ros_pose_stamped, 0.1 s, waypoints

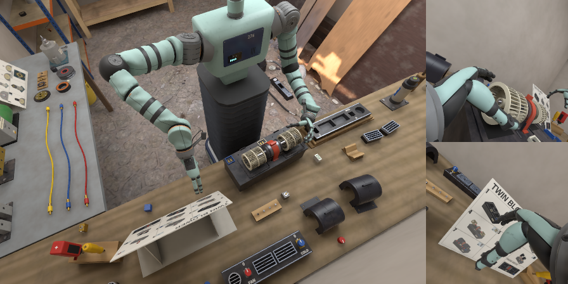R 466 -399 241, 0 0 -100, 98 -18 0, 81, tips 12 -13 102, 18 90 103, 3 91 104. L 426 95 158, 7 -100 -1, -96 -6 -25, 81, tips 13 17 100, 18 -95 101, 3 -96 102. Base. Camera 810 -424 992, -52 16 -84, 41 91 -8
right_pose: {position: {x: 0.4664, y: -0.3993, z: 0.2408}, orientation: {x: 0.769, y: 0.640, z: 0.003, w: 0.001}}
right_gripper: {position: 0.0806}
right_thumb: {thumb_x: 0.0123, thumb_y: -0.0132, thumb_z: 0.1022}
right_index: {index_x: 0.0176, index_y: 0.0905, index_z: 0.1034}
right_middle: {middle_x: 0.0031, middle_y: 0.0910, middle_z: 0.1042}
left_pose: {position: {x: 0.4261, y: 0.0945, z: 0.1577}, orientation: {x: 0.452, y: -0.548, z: 0.572, w: 0.411}}
left_gripper: {position: 0.0806}
left_thumb: {thumb_x: 0.0131, thumb_y: 0.0167, thumb_z: 0.0998}
left_index: {index_x: 0.0176, index_y: -0.0953, index_z: 0.1010}
left_middle: {middle_x: 0.0035, middle_y: -0.0958, middle_z: 0.1023}
base: {forward: 0.0000, left: 0.0000, turn_left: 0.000}

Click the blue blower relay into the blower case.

right_pose: {position: {x: 0.4470, y: -0.4694, z: 0.2414}, orientation: {x: 0.766, y: 0.643, z: 0.004, w: -0.004}}
right_gripper: {position: 0.0645}
right_thumb: {thumb_x: 0.0123, thumb_y: -0.0002, thumb_z: 0.1042}
right_index: {index_x: 0.0176, index_y: 0.0760, index_z: 0.1051}
right_middle: {middle_x: 0.0031, middle_y: 0.0744, middle_z: 0.1053}
left_pose: {position: {x: 0.4180, y: 0.1440, z: 0.1837}, orientation: {x: 0.451, y: -0.650, z: 0.496, w: 0.358}}
left_thumb: {thumb_x: 0.0137, thumb_y: 0.0174, thumb_z: 0.0996}
left_index: {index_x: 0.0176, index_y: -0.0952, index_z: 0.1010}
left_middle: {middle_x: 0.0036, middle_y: -0.0958, middle_z: 0.1023}
